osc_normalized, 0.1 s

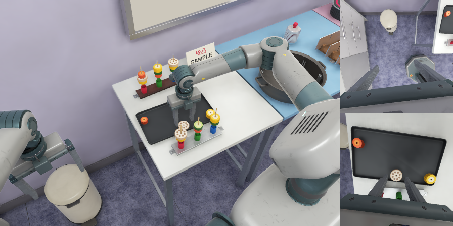R 591 -115 55, 0 0 -100, -22 -98 0, 61. L 496 415 295, 0 0 -100, 0 -100 0, 128. Base. Camera 21 338 1014, 52 -35 -78, -59 -81 -3

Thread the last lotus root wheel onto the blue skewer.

[-0.004, 0.004, -0.004, 0.000, 0.000, 0.000, 0.04, 0.000, 0.000, 0.000, 0.000, 0.000, 0.000, -1.00, 0.000, 0.000, 0.000]
